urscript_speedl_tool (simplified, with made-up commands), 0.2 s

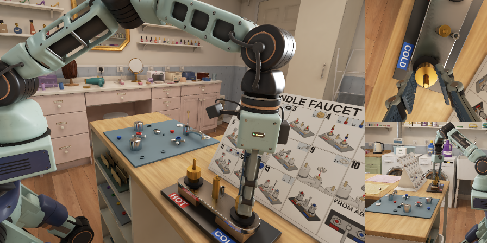R 135 269 347, 0 100 0, 27 0 96, 35. Base. Camera 362, 1 31 95, 100 -3 0

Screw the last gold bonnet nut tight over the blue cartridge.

speedl(in_tool([0.000, 0.000, 0.000, 0.01, -0.04, -0.01]), a=5)
rq_move(172)
set_base([0.000, 0.000, 0.00])
